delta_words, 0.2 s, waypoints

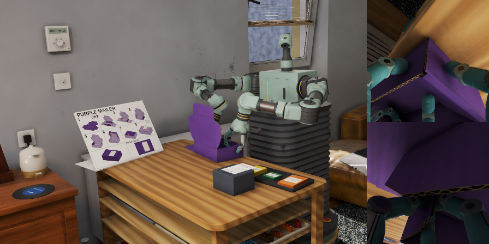R 74 543 1988, -40 89 -19, 41 -1 -91, 0, tips 0 -8 142, 3 5 141, -6 4 142. L 224 518 1849, -23 96 14, 26 20 -95, 53, tips 0 33 146, 33 -18 146, -29 -16 145. Base. Camera 1312, -1 20 98, 100 6 0

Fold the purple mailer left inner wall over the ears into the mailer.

R right 2 down 9 away 1 tipaway 1 tipright 1 open 21t500520487i479485479m526484477 L right 2 down 10 near 1 tipnear 2 tipright 7 close 14t500498499i497503499m500502500 B500500500
